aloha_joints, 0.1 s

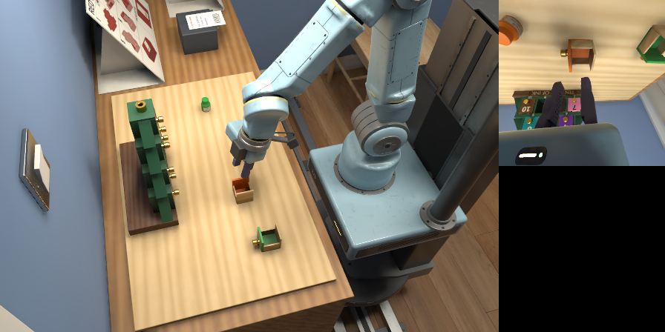R joints 7 3 16 133 -7 35 -18, 414 55 904, 24 7 -97, -26 96 0, 28. Torso joints 381. Camera 552 618 1678, -16 -59 -79, -97 25 0
[0.128, 0.049, 0.274, 2.323, -0.121, 0.609, -0.306, 0.39, 0.381]

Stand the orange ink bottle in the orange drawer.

[0.200, 0.061, 0.255, 2.296, -0.053, 0.670, -0.636, 0.39, 0.381]
